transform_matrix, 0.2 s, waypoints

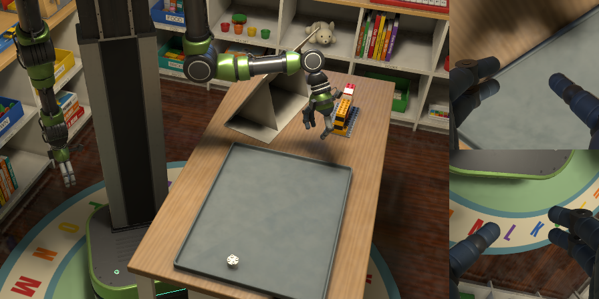R -78 -252 577, 38 8 -92, 90 19 39, 45, tips 0 -32 145, 12 30 147, -12 30 147. L 250 582 916, -3 0 -100, 96 28 -3, 46, tips 0 32 145, 12 -30 146, -12 -31 146. Base. Camera 1472 -67 1989, -73 20 -65, 26 97 1
right matrix: -0.202 0.904 0.378 -0.078 0.979 0.187 0.077 -0.252 -0.001 0.386 -0.923 0.577; gripper: 0.045; thumb: 0.000 -0.032 0.145; index: 0.012 0.030 0.147; middle: -0.012 0.030 0.147
left matrix: -0.282 0.959 -0.035 0.250 0.959 0.282 0.001 0.582 0.011 -0.033 -0.999 0.916; gripper: 0.046; thumb: 0.000 0.032 0.145; index: 0.012 -0.030 0.146; middle: -0.012 -0.031 0.146
base: 0.000 0.000 0.000

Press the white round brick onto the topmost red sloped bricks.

right matrix: -0.202 0.903 0.379 -0.078 0.979 0.187 0.078 -0.252 -0.001 0.386 -0.922 0.577; index: 0.012 0.031 0.147; middle: -0.012 0.031 0.147
left matrix: -0.103 0.994 -0.026 0.305 0.995 0.103 0.004 0.523 0.007 -0.025 -1.000 0.905; middle: -0.012 -0.030 0.146
